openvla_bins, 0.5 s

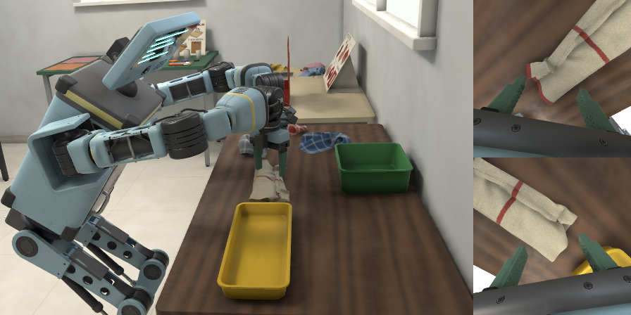R 98 32 1454, 6 93 36, 71 21 -67, 80. L 115 -33 1629, 6 93 37, -86 23 -45, 80. Base. Camera 645, -6 -93 -35

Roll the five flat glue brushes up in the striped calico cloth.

116 126 138 124 65 104 185 115 131 123 132 190 151 185 128 128 128
